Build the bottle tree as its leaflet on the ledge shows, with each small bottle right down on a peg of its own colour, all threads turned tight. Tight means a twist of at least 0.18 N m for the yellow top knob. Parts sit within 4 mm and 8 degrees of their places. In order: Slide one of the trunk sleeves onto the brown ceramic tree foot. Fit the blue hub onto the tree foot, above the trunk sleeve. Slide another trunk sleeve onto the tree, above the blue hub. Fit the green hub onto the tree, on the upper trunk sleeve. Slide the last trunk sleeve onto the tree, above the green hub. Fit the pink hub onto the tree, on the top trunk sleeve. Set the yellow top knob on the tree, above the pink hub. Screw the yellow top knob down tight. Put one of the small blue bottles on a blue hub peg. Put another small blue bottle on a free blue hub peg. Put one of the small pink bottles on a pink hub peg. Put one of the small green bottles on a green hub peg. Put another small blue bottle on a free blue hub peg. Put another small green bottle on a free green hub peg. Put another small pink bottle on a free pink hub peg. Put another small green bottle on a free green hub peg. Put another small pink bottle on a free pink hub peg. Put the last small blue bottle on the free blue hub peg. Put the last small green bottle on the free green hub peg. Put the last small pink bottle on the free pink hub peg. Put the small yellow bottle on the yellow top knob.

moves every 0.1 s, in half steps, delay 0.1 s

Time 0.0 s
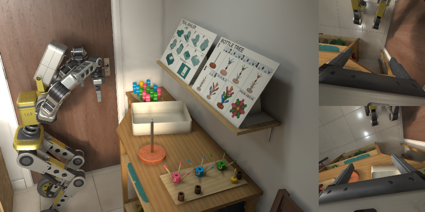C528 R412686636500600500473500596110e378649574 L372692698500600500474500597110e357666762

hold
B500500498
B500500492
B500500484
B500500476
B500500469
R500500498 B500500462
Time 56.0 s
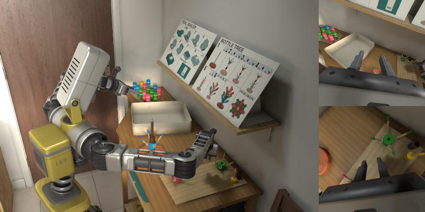C528 R563727545515588546594502467030e523665457 L469663608574546549555500417046e376654628

R560510479505508494500
R538506485502506496500e501500506
R517500494
R504500498
hold
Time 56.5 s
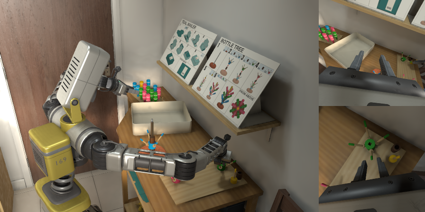C528 R578730540520585548592500461030e523667458 L469663608574546549555500417046e376654628

hold
hold
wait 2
R503510506
R505520513
R508536521
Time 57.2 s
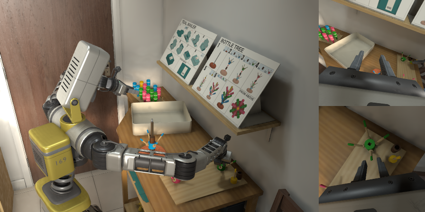C528 R578732541520586548592500461030e523668460 L469663608574546549555500417046e376654628

R512544525
R508540523
R506528517
hold
R500504502
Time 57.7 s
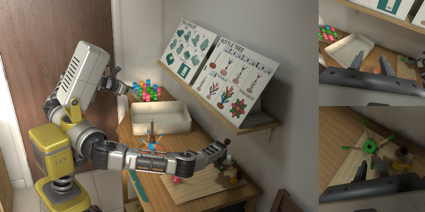C528 R580740546520585548592500461030e524673467 L469663608574546549555500417046e376654628

hold
R500500500500502500470
hold
hold
hold
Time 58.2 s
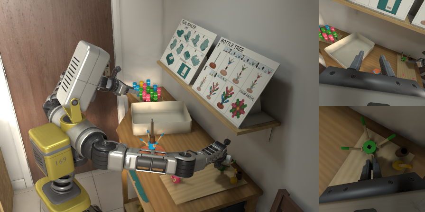C528 R580741546521585548592500460007e524673468 L469663608574546549555500417046e376654628

R500494500
R500482500
R500466500
R496454500502498498500
R482448496503498494500
R456450494505498490500
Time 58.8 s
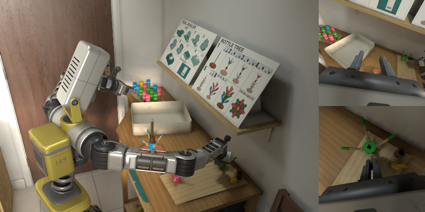C528 R580734546521585548592499461007e524670466 L469663608574546549555500417046e376654628

R432454494505496490500
R414456494505496494500
R404454495502498496500
R400456497502498496500
R402454499
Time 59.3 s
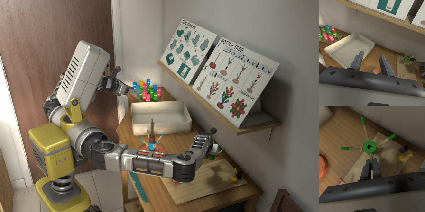C528 R559720545527581552593494463007e521662448 L469663608574546549555500417046e376654628

R403454501500498498500e492482479
R403452505e495478487 Le502504500
R403452509500498500500e498480500
R405450511e501482510
R406446515e504474516
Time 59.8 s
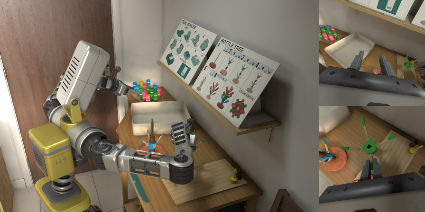C528 R532707545527581553593492464007e520657445 L469663608574546549555500417046e376654628

R408446520
R411446524500498502500
R413444528
R414444534498500504500
R418444543498500504500e501446580
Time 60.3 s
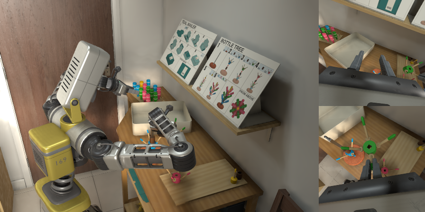C528 R508692551526581552593493464007e521647458 L469663608574546549555500417046e376654628

R421446549497500506500e492444586
R424448557497500506500e486446589
R430454566497500506500
R437460572499500506500
R449472574499500508500
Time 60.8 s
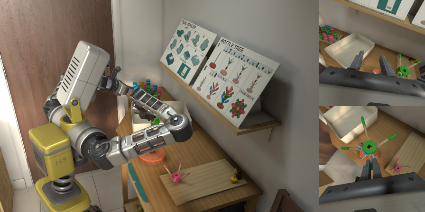C528 R487678567522584550593496464007e517634483 L469663608574546549555500417046e376654628

R462482563497500506500
R476492544498500504500
R488496523
hold
R502500502502500500500
